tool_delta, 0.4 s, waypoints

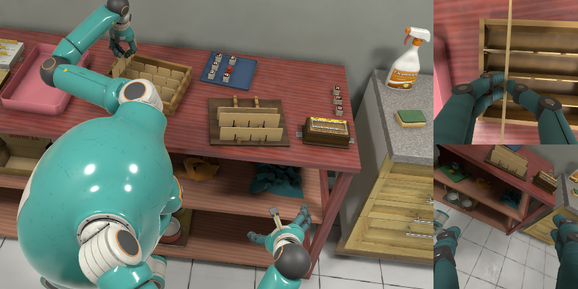R 222 971 679, 5 60 80, 89 -40 24, 126, tips 0 -75 146, 12 74 147, -12 74 147. L -267 1038 1447, -1 97 23, 96 7 -26, 0, tips 0 7 145, 12 -7 147, -12 -7 146. Base. Camera 1998, 5 72 70, 100 -7 0

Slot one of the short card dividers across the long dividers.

R500500500 L496500514500500500500t500478487i500520490m500518490 B500500500
